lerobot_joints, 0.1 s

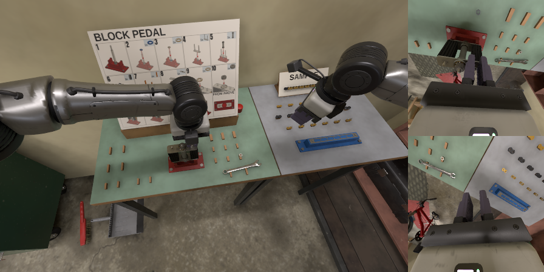R joints 100 65 -95 115 94 -82 8, 480 -317 203, 13 12 -98, 66 -75 0, 17. L joints 103 13 -109 98 101 -73 81, 484 -10 139, 0 0 -100, 1 -100 0, 10. Torso joints 271. Base. Head -8 60. Camera 226 -10 603, 49 -7 -87, -14 -99 0
{"right_j1.pos": 100.0, "right_j2.pos": 65.5, "right_j3.pos": -95.0, "right_j4.pos": 114.6, "right_j5.pos": 94.3, "right_j6.pos": -82.1, "right_j7.pos": 7.5, "right_grip.pos": 18, "left_j1.pos": 103.2, "left_j2.pos": 13.5, "left_j3.pos": -109.2, "left_j4.pos": 98.1, "left_j5.pos": 100.8, "left_j6.pos": -72.8, "left_j7.pos": 81.3, "left_grip.pos": 10, "t1.pos": 271.0, "forward.pos": 0.0, "left.pos": 0.0, "turn_left.pos": 0.0, "pan.pos": -8.3, "tilt.pos": 60.1}

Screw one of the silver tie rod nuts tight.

{"right_j1.pos": 100.0, "right_j2.pos": 65.5, "right_j3.pos": -95.0, "right_j4.pos": 114.6, "right_j5.pos": 94.3, "right_j6.pos": -82.1, "right_j7.pos": 7.5, "right_grip.pos": 18, "left_j1.pos": 103.0, "left_j2.pos": 13.4, "left_j3.pos": -109.0, "left_j4.pos": 98.0, "left_j5.pos": 100.7, "left_j6.pos": -73.0, "left_j7.pos": 79.4, "left_grip.pos": 8, "t1.pos": 271.0, "forward.pos": 0.0, "left.pos": 0.1, "turn_left.pos": 0.0, "pan.pos": -8.2, "tilt.pos": 60.1}
